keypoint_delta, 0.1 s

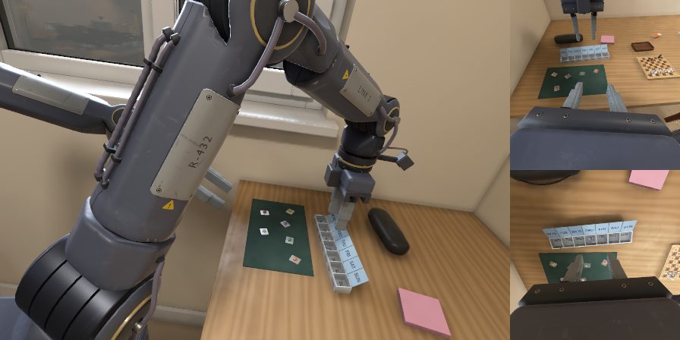R 215 340 461, 0 100 0, 0 0 -100, 45. L -31 317 465, 86 49 -13, -20 9 -98, 45. Camera 452, 6 48 88, 99 -12 0

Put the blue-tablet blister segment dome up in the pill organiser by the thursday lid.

done
